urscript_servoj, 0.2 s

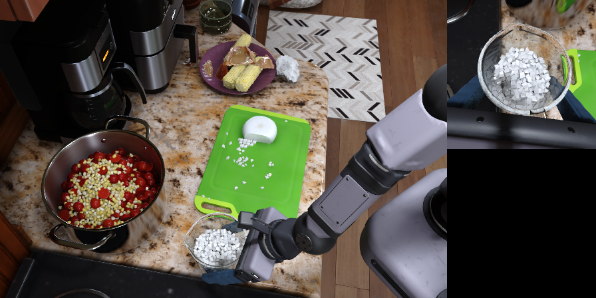R joints -70 27 133 62 -24 150, 300 376 45, 50 34 -79, 57 -82 1, 103. Torso joints 879. Camera -17 589 910, 49 -35 -80, -57 -82 0
servoj([-1.2234, 0.4633, 2.3286, 1.0763, -0.4183, 2.6111])
rq_move(50)
set_torso([0.879])

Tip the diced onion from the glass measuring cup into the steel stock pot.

servoj([-1.2272, 0.4642, 2.3271, 1.0828, -0.4191, 2.6078])
rq_move(129)
